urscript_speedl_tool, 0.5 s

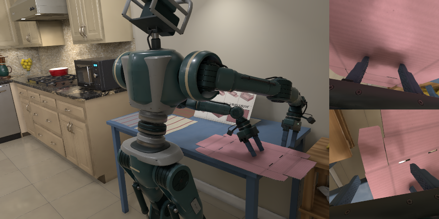R 560 537 1127, -25 94 -24, -68 -35 -65, 110. L 409 556 1115, 37 84 -39, 72 0 69, 65. Base. Camera 1374, -2 28 96, 100 7 0

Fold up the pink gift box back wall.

speedl(in_tool([0.002, 0.012, 0.060, 0.00, -0.01, 0.03]), a=5) # right
rq_move(0) # right
speedl(in_tool([0.000, 0.000, 0.000, 0.00, 0.00, 0.00]), a=5) # left
rq_move(104) # left
set_base([0.000, 0.000, 0.000])
